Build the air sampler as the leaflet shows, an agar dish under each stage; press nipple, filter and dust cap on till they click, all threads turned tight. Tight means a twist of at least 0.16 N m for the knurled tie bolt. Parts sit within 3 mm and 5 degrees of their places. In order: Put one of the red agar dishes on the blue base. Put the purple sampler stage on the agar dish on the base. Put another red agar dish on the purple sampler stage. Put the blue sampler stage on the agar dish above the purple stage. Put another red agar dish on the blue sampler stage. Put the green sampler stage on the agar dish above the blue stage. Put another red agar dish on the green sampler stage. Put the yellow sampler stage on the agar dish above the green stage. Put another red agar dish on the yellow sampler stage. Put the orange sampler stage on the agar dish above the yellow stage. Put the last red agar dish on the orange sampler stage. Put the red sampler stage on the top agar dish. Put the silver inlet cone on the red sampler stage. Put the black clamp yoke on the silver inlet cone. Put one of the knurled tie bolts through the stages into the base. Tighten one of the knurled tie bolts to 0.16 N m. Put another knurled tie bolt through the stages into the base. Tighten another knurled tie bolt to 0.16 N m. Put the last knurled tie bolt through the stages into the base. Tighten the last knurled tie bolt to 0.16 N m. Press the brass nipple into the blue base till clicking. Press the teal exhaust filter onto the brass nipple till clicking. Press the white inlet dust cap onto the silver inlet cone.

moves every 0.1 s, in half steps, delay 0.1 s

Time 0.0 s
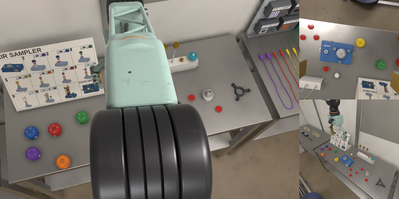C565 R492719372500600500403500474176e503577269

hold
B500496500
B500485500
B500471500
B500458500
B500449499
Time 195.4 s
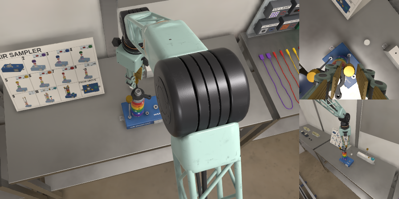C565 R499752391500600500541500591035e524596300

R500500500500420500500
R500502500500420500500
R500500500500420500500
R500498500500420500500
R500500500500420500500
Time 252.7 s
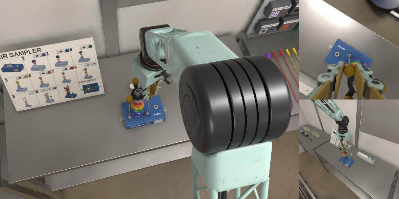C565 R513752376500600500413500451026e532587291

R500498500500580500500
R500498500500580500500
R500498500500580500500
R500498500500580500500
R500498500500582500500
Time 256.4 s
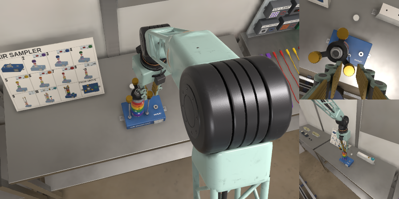C565 R513752376500600500584500554035e532587291

R500500500500422500500
R500500500500418500500
R500500500500420500500
R500500500500420500500
R500500500500420500500
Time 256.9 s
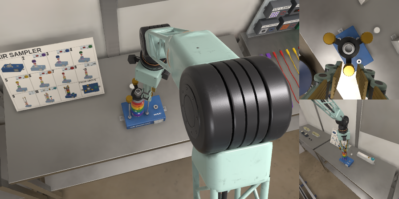C565 R513752376500600500527500596035e532587291

R500500500500420500500
R500500500500420500500
R500500500500420500500
R500502500500420500500
R500502500500420500500
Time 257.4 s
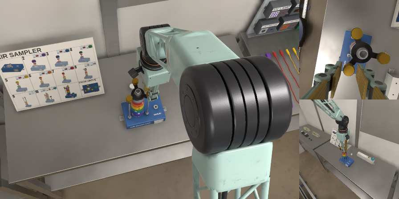C565 R513752376500600500454500589035e532587291

R500500500500420500500
R500498500500420500500
R500500500500418500500
R500500500500418500500
R500500500500420500500
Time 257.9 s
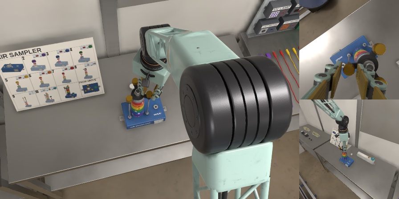C565 R513752376500600500405500532035e532587291

R500500500500420500500
R500500500500420500500
R500500500500420500500
R500500500500420500500
R500500500500420500500
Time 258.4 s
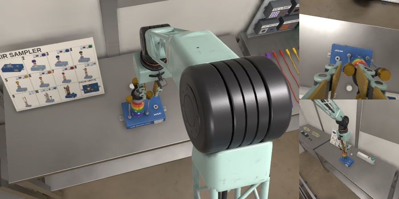C565 R513752376500600500409500458035e532587291

R500502500500420500500
R500500500502418500500
R500500500502420500500
R500500498500420500500
R500500500500420500500
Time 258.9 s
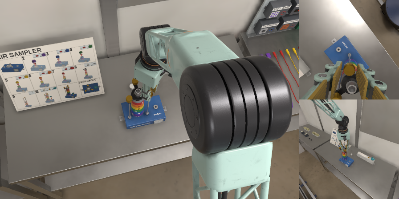C565 R513752376500600500463500407035e532587291

R500500500500420500500
R500500500500420500500
R500500500500418500500
R500500500500422500500
R500500500500432500500
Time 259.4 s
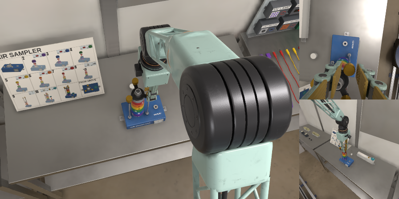C565 R513752376500600500537500407035e532587291

R500500500500446500477
R500500500500470500500
hold
hold
hold
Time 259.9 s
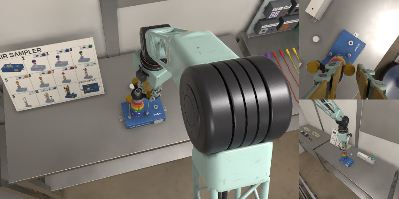C565 R513752376500600500565500424035e532587291

hold
hold
hold
R500500500500504500500
R500500500500524500500
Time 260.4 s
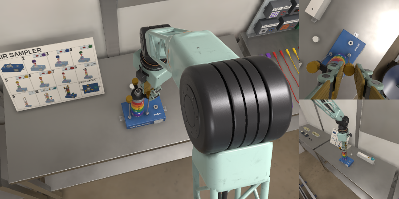C565 R513752376500600500564500424026e532587291

R500500502500548500500
R500500500500566500500
R500500500500576500500
R500500500500580500500
R500500500500582500500
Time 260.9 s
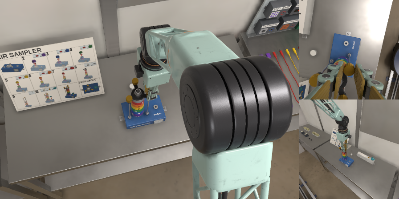C565 R513752376500600500516500401026e532587291

R500500500500580500500
R500500500500580500500
R500500500500580500500
R500500500500582500500
R500500500500582500500
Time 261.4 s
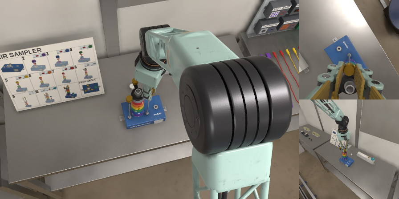C565 R513752376500600500444500417026e532587291

R500500500500580500500
R500500500500580500500
R500500500500580500500
R500500500500580500500
R500500500500580500500
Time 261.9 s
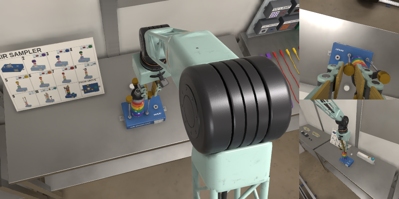C565 R513752376500600500402500479026e532587291

R500500500500582500500
R500500500500582500500
R500500500500580500500
R500500500500580500500
R500500500500580502500
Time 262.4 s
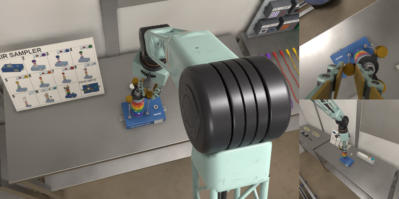C565 R513752376500600500415500552026e532587291

R500500500500580502500
R500500500500580500500
R500500500500582500500
R500500500500582500500
R500500500500580500500
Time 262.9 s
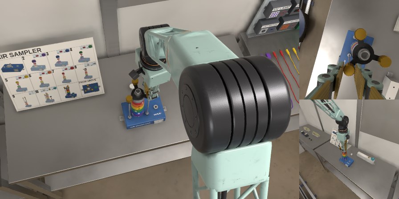C565 R513752376500600500474500597026e532587291

R498500500500580500500
R500500500500580500500
R500500500500580500500
R500500500500580500500
R498500500502582500500
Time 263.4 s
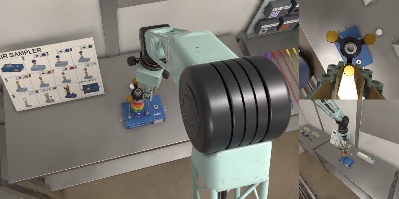C565 R513752376500600500547500588026e532587291

R500500500502578500500
R500500500500570500500
R500500500500554500500
R500500500502530500500
hold
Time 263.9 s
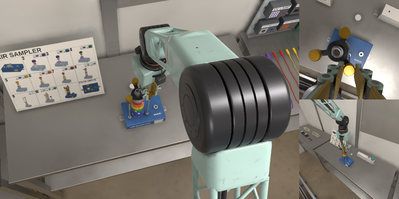C565 R513752376500600500590500544026e532587291

hold
R500500502500500500500
hold
R500500502500500500510
R500500502500500500509
hold
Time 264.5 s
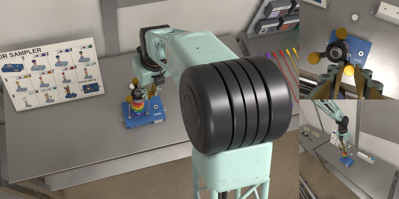C565 R513752376500600500590500543031e532587291

hold
R500500498500494500500
R498500498500474500500
R498500500500452500500
R500500500500434500500
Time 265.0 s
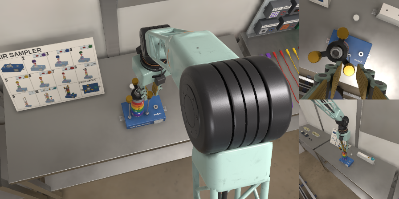C565 R513752376500600500584500554035e532587291

R500500500500424500500
R500500500500420500500
R500500500500420500500
R500500500500418500500
R500500500500418500500
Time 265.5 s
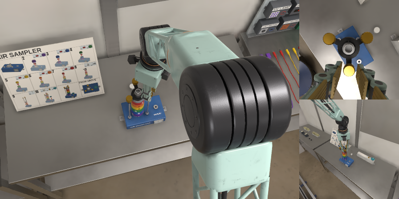C565 R513752376500600500527500596035e532587291

R500500500500420500500
R500500500500420500500
R500500500500420500500
R500500500500420500500
R500500500500420500500
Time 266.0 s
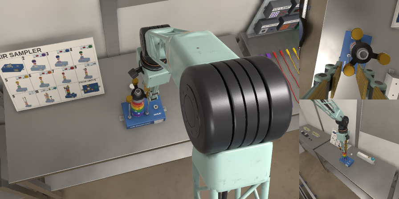C565 R513752376500600500453500588035e532587291

R502500500500420500500
R500500500500420500500
R500500500500420498500
R500500500500420498500
R500500500500420500500
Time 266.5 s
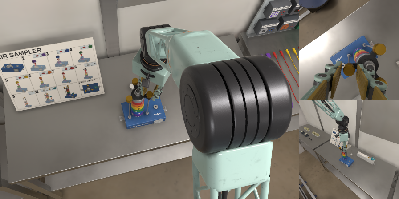C565 R513752376500600500405500532035e532587291

R500500500500420500500
R500500500500418500500
R500500500500418500500
R500502500500420500500
R500500500500420500500
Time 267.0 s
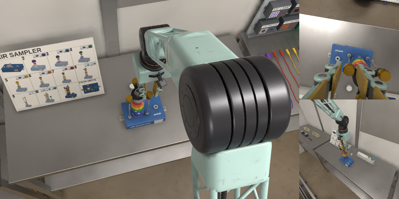C565 R513752376500600500409500458035e532587291

R500500500500420500500
R500500500500420500500
R500500500500420500500
R500500500500420500500
R500500500500420500500
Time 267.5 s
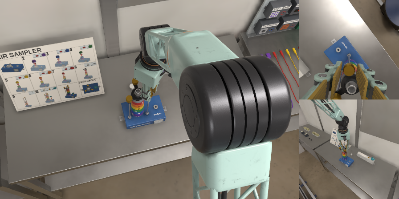C565 R513752376500600500463500407035e532587291

R500500500500420500500
R500500500500420500500
R500500500500420500500
R500500500500422500500
R500500500500430500500
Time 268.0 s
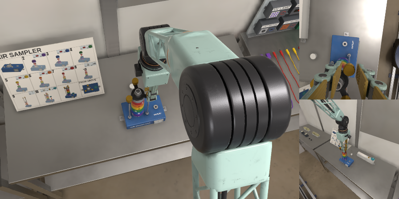C565 R513752376500600500537500407035e532587291

R500500500500446500477
R500500500500470500500
hold
hold
hold
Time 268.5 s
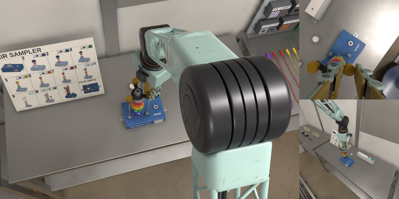C565 R513752376500600500565500424026e532587291

hold
R500500500500506500500
R500500500500526500500
R500500500500548500500
R500500500500566500500
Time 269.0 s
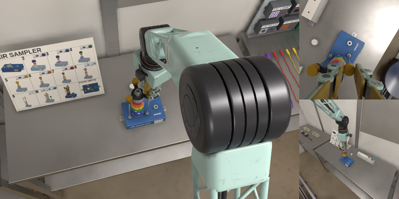C565 R513752376500600500550500413026e532587291

R500500500500576500500
R500500500500580500500
R500500500500580500500
R500500500500580500500
R500500500500580500500
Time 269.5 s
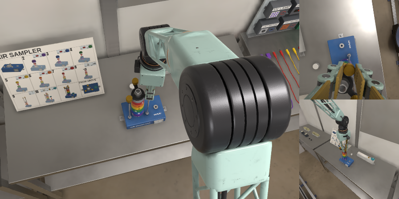C565 R513752376500600500478500402026e532587291

R500500500500580500500
R500500500500582500500
R500500500500582500500
R500500500500580500500
R500500500500580500500
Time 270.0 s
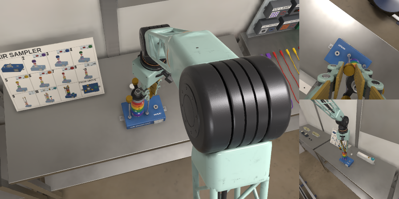C565 R513752376500600500417500444026e532587291

R500500500500580500500
R500500500500580500500
R500500500500580500500
R500500500500580500500
R500500500500580500500
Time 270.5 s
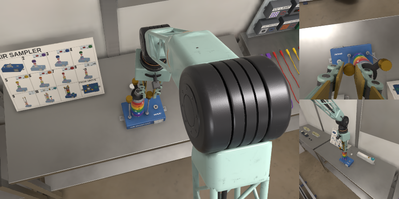C565 R513752376500600500401500516026e532587291

R500500500500580500500
R500500500500582500500
R500500500500582500500
R500500500500580500500
R500500500500580500500
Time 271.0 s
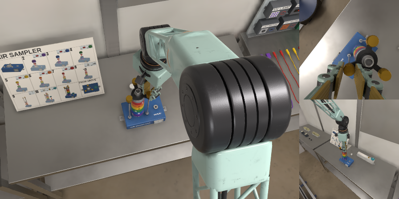C565 R513752376500600500440500580026e532587291

R500500500500580500500
R500500500500580500500
R500500500500582500500
R500500500500582500500
R500500500500580500500
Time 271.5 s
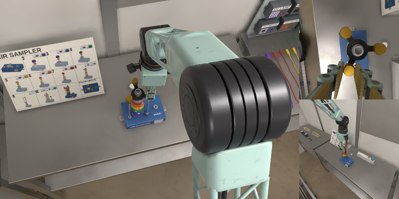C565 R513752376500600500512500599026e532587291

R500500500500580500500
R500500500500580500500
R500500500500580500500
R500500500500578500500
R500500500500570500500
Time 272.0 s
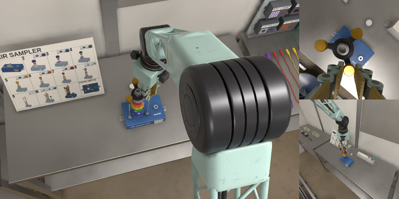C565 R513752376500600500576500565026e532587291

R500500500500554500500
R500500500500530500500
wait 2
R500498500500500500500
hold
R500500500500500500510
R500500500500500500509
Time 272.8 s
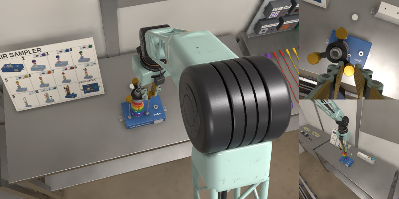C565 R513752376500600500590500543026e532587291

hold
hold
R500500500500494500500
R500500500500474500500
R500500500500452500500
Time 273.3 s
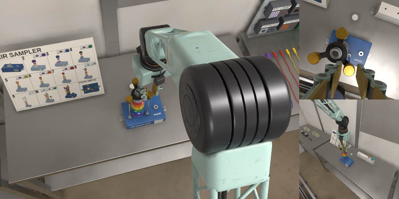C565 R513752376500600500589500547035e532587291

R500500500500434500500
R500500500500424500500
R500500500500420500500
R500500500500420500500
R500500500500420500500
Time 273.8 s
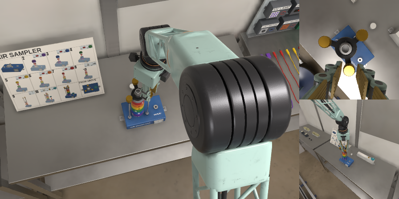C565 R513752376500600500542500591035e532587291

R500500500500420500500
R500500500500418500500
R500500500500418500500
R500500500500420500500
R500500500500420500500
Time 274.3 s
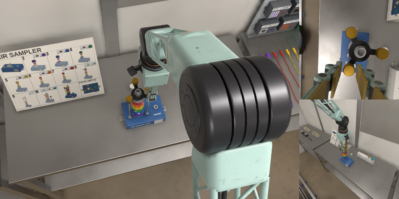C565 R513752376500600500467500594035e532587291

R500500500500420500500
R500500500500420500500
R500500500500420500500
R500500500500420500500
R500500500500420500500
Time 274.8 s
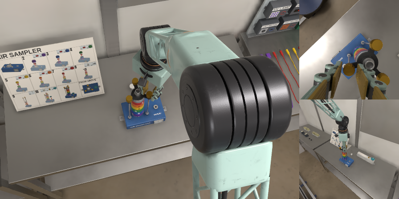C565 R513752376500600500411500546035e532587291

R500500500500418500500
R500500500500420498500
R500500500500420498500
R500500500500420500500
R500500500500420500500
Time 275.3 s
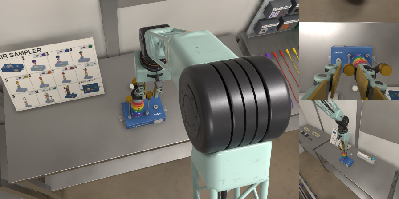C565 R513752376500600500404500472035e532587291

R500500500500420500500
R500500500500420500500
R500500500500418500500
R500500500500418500500
R500500500500420500500
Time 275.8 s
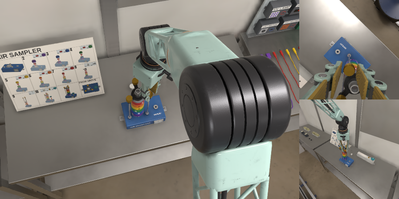C565 R513752376500600500450500414035e532587291

R500502500500420500500
R500500500500420500500
R500500500500420500500
R500500500500420500500
R500500500500422500500
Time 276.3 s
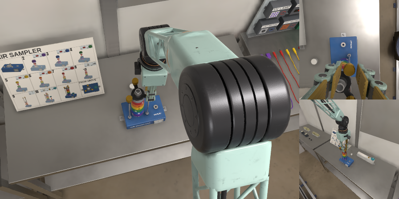C565 R513752376500600500523500403035e532587291

R500500500500432500500
R500500500500446500477
R500500500500470500500
hold
hold
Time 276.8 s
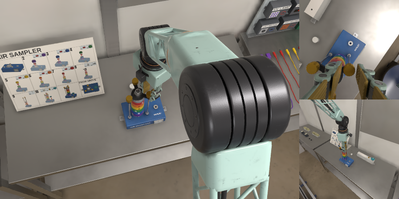C565 R513752376500600500565500424026e532587291

hold
hold
R500500500500506500500
R500500500500526500500
R500500500500548500500
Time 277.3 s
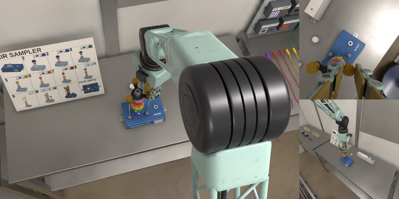C565 R513752376500600500562500421026e532587291

R500500500500566500500
R500500500500576500500
R500500500500578500500
R500500500500580500500
R500500500500580500500
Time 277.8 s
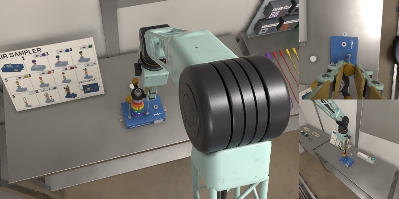C565 R513752376500600500501500400026e532587291

R500500500500580500500
R500500500500580500500
R500500500500580500500
R500500500500582500500
R500500500500582500500
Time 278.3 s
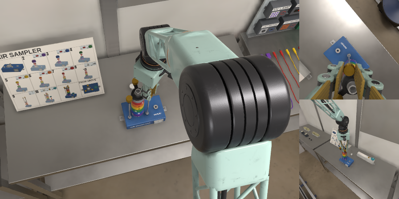C565 R513752376500600500432500426026e532588291

R500500500500580500500
R500500500500580500500
R500500500500580500500
R500500500500580500500
R500498500500580500500
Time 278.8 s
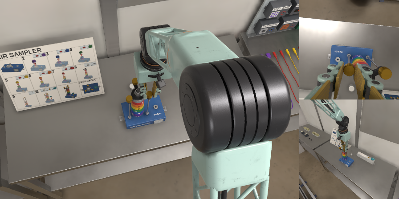C565 R513752376500600500400500493026e532587291

R500498500500580500500
R500498500500580500500
R500498500500582500500
R500498500500582500500
R500498500500580500500
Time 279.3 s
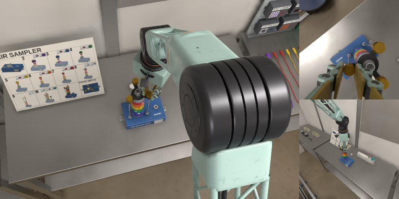C565 R513752376500600500423500564026e532587291

R500498500500580500500
R500498500500580500500
R500498500500580500500
R500498500500580500500
R500498500500578500500
